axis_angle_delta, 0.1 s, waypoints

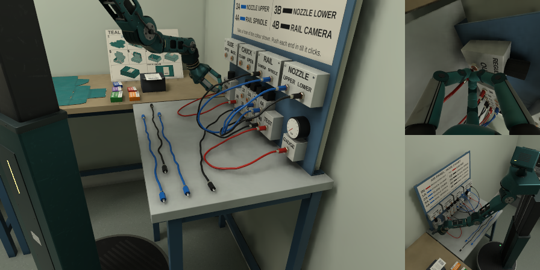R 645 -96 74, 38 -69 -62, -24 -72 66, 0, tips 0 -11 150, 0 0 145, -10 6 151. Base. Camera -360 -697 444, 73 50 -46, 57 -82 2

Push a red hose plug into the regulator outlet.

position: 0.8 -0.5 0.2; rotation: -0.29 -0.88 0.38 0.3; gripper: 2.3; thumb: 0.0 2.5 -1.6; index: -2.0 -1.2 -1.9; middle: 3.2 -2.0 -3.0
base: 0.0 0.0 0.0
